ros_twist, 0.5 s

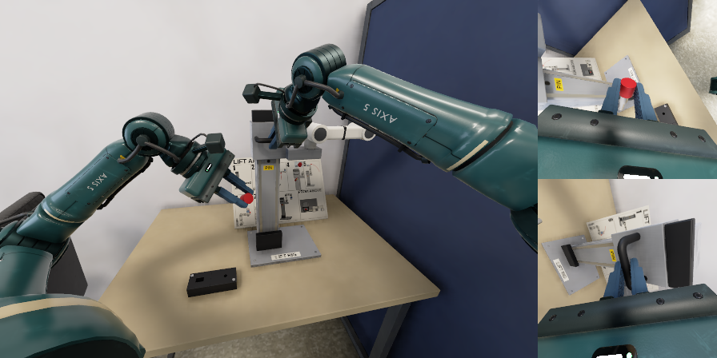R 522 245 396, 51 60 -62, 49 39 78, 12. L 401 256 292, 53 -47 -70, -80 0 -60, 22. Base. Head 28 22. Camera 113 44 481, 82 43 -38, 46 -89 0

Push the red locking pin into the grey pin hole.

right_twist: {linear: {x: 0.000, y: 0.000, z: 0.000}, angular: {x: 0.00, y: 0.00, z: 0.00}}
right_gripper: {position: 0.000}
left_twist: {linear: {x: 0.098, y: -0.029, z: 0.058}, angular: {x: 0.01, y: -0.94, z: -0.37}}
left_gripper: {position: 0.000}
cmd_vel: {linear: {x: 0.000, y: 0.000}, angular: {z: 0.000}}
head: {pan: 0.00, tilt: 0.00}
